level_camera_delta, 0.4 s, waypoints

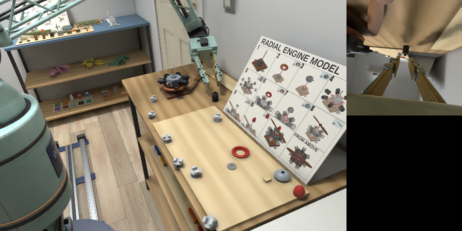R 120 480 1009, 10 35 -93, 99 1 11, 33. Camera 1353, -5 53 84, 100 9 0

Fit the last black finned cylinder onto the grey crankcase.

R505532468497503499500
